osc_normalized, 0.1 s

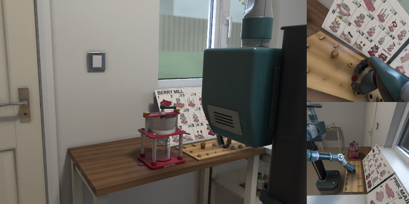R 469 -347 31, 0 0 -100, 99 -13 0, 30, tips 15 24 125, 24 69 126, 6 69 125, -10 40 66, -21 39 60. Base. Camera -410 549 445, 86 -49 -18, -49 -87 2

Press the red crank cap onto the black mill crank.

[-0.003, 0.001, -0.001, 0.000, 0.000, 0.000, 0.36, 0.000, 0.000, 0.000, 0.000, 0.000, 0.000, 0.000, 0.000, 0.000, 0.000, 0.000, 0.000, 0.000, 0.000, 0.000, 0.000, 0.000, 0.000]
